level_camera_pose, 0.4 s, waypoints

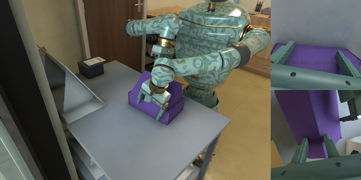R 103 384 719, -20 95 -23, -65 -30 -70, 38. L 58 483 585, -20 96 18, -72 -26 64, 100. Base. Camera 534, 0 55 83, 100 0 0
R526596430480595477435470430038 L515621396480596518428474564100 B500500500

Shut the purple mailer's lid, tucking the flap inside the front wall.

R525597429480595476436469430035 L514621397480596518428473564100
